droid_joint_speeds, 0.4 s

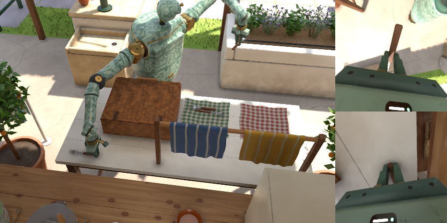R joints 69 90 -92 50 -90 79 78, 268 -762 12, 1 1 -100, 56 -83 0, 15. L joints 0 114 7 112 141 -95 -34, 393 438 215, 0 -1 -100, -100 -7 0, 15. Torso joints 310. Base. Camera 1268 -1242 1474, -46 50 -73, 74 68 0

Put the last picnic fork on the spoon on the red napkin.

[0.02, 0.02, 0.03, 0.01, -0.06, 0.05, 0.00, 0.92, -0.02, 0.01, 0.02, 0.02, 0.00, 0.02, 0.02, 0.92, 0.000, 0.000, 0.000, 0.000]
